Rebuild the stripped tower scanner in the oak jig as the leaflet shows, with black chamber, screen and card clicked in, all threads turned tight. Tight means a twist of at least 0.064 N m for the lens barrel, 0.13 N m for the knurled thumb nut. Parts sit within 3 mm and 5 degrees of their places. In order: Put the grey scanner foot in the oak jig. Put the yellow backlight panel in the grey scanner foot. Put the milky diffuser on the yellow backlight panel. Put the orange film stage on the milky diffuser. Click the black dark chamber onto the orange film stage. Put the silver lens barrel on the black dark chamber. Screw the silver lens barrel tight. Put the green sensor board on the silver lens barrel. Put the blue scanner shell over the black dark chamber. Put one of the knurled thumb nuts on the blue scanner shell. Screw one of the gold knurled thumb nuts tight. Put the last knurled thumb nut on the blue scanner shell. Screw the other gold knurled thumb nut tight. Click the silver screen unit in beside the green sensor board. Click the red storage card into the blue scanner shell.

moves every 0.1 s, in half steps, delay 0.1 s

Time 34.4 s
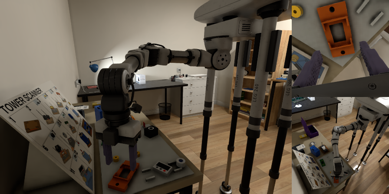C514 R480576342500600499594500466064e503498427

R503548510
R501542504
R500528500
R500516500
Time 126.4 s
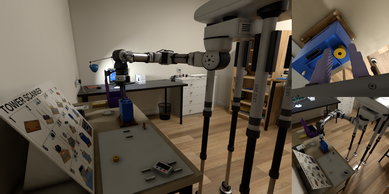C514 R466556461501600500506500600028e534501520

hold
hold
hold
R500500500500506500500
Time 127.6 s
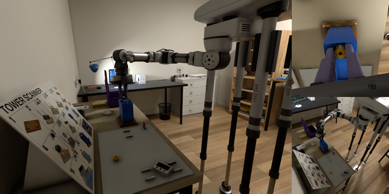C514 R466556461501600499592500539018e534500520

R501500502500606500500
R501500502500606500500
R500500500500606500500
R500500500500604500500e500500500
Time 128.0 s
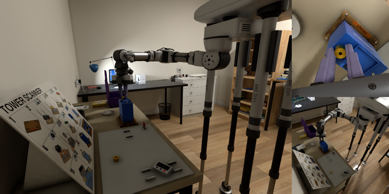C514 R466556461500600499592499462018e535498520

R500500500500604500500
R500500500500606500500
R500500500500606500500
R500500500500606500500
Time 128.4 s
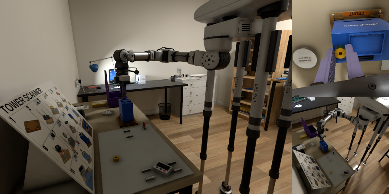C514 R466556461499600499538499408018e535497520

R500500500502606499500
R500500500502606499500
R498500501500606500500
R499500502500606500500e497496497
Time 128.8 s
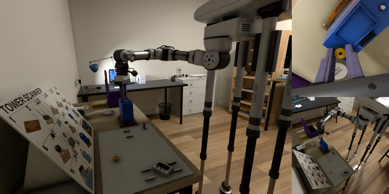C514 R466556461499600500461500408018e535494520

R500502500500606500500
R500502500502606499500
R500502500502604499500
R499502502500604500500
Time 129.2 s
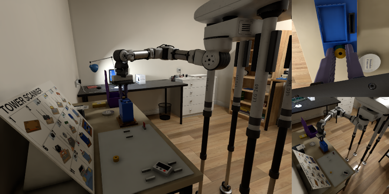C514 R466556461500600501407500463018e534492519

R499502502500604500500
R499502502500598500500
R500502500500562500500
R500502500500524500500
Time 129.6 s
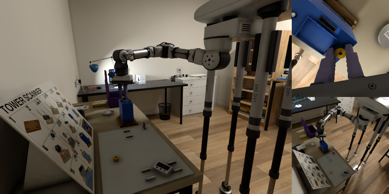C514 R466556461500600501409500542018e534488518

hold
hold
R501502502500500500510
R501502502500500500509
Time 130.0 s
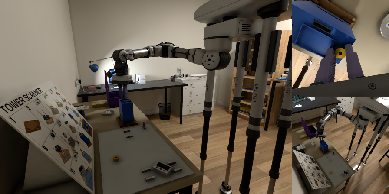C514 R466556461500600501412500547018e534488518

hold
R500500500
R499498498500492500500e498508501
R500498500500456500500
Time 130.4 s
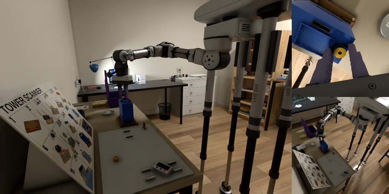C514 R466556461500600501411500546027e534488518

R500500500500416500500
R500500500500398500500
R500500500500396500500
R500500500500394500500
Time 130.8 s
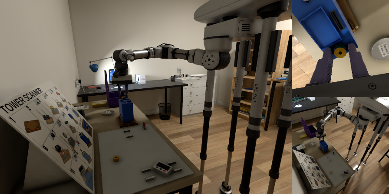C514 R466556461500600501401500487027e534491519

R500500500500394500500
R500498500500394500500
R500498500500394500500
R501500502500396500500
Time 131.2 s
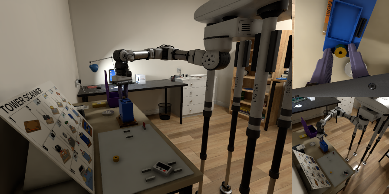C514 R466556461500600500439500420027e534493519

R501500502500396500500
R500500500500394500500e501520504
R500500500500394500500
R500500500500394500500
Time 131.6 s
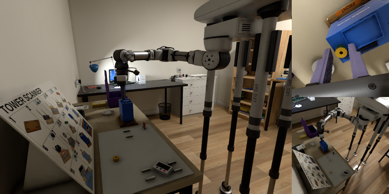C514 R466556461500600500514500401027e535496520

R501500502500394500500
R500500500498396501500
R500500500498396501500
R500500500500394500500
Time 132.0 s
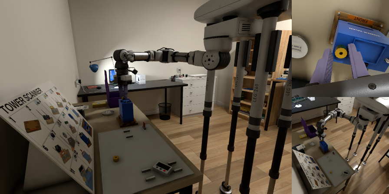C514 R466556461500600499585499448027e535498521

R498500501501394502500
R498500501500394500500
R500500500500394500500
R500500500500394500500
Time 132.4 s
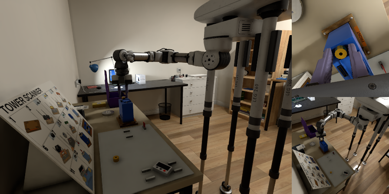C514 R466556461500600499597500524027e534499520

R500500500500396500500
R500500500500396500500
R500500500500394500500
R499500498500394500500
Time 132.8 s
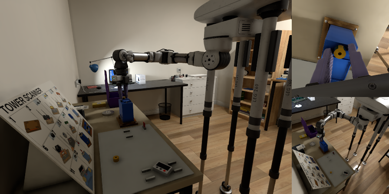C514 R466556461501600499560500580027e534500520

R499500498500402500500
R500500500500438500500
hold
R500500500500496500500
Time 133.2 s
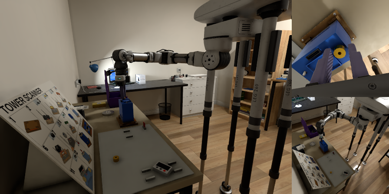C514 R466556461501600500507500600027e534501520

hold
hold
R500500500500502500473
hold
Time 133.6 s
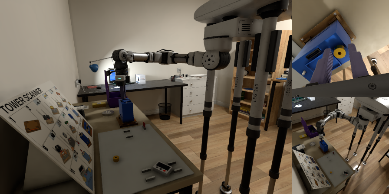C514 R466556461501600500507500600027e534501520

R500500500500500500500
hold
R500502500500506500500
R500502500500544500500
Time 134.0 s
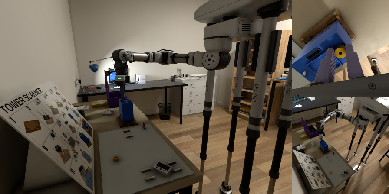C514 R466556461501600500507500600019e534501520

R501502502500584500500e500504500
R501502502500602500500
R501502502500604500500
R501502502500606500500
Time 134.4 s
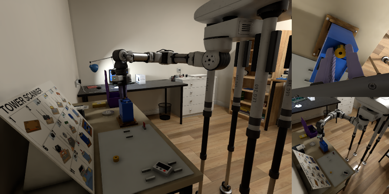C514 R466556461501600499563500578019e534501520

R501502502500606500500
R501502502500606500500
R501502502500606500500e505500505
R501502502500606500500
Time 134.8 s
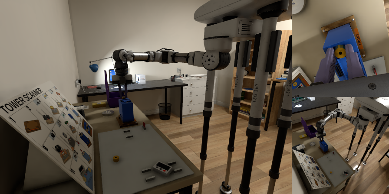C514 R466556461501600499600499500019e534499520

R501502502500606500500
R500502500500606500500
R500502500502606499500
R501502502502606499500
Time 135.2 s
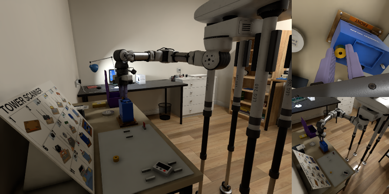C514 R466556461500600499577499436019e535498520

R501502502500606500500e502498501
R499502502500606500500
R498502501502606499500
R500502500502606499500
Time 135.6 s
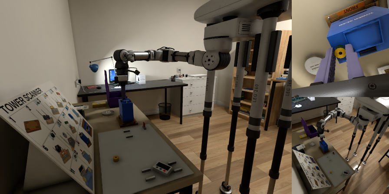C514 R466556461499600499509499400019e535497520

R501502502502604499500
R499502502502604499500
R499502502502606499500e497494497
R499502502502606499500
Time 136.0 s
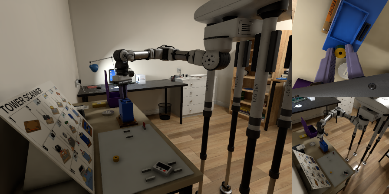C514 R466556461499600500436500423019e535494520

R501502502502606499500
R500502500502606499500
R500502500499606498500
R499502502499604498500
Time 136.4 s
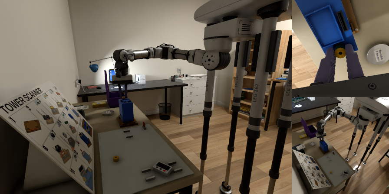C514 R466556461500600501400500491019e534491519

R499502502500596500500e499494498
R501502502500562500500
R500502500500524500500
hold
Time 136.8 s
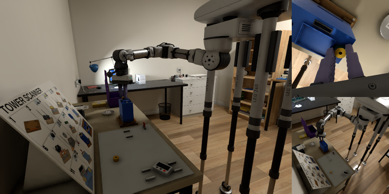C514 R466556461501600500411500547019e534490519

hold
R500502500500500500510
R501502502500500500509
hold
hold
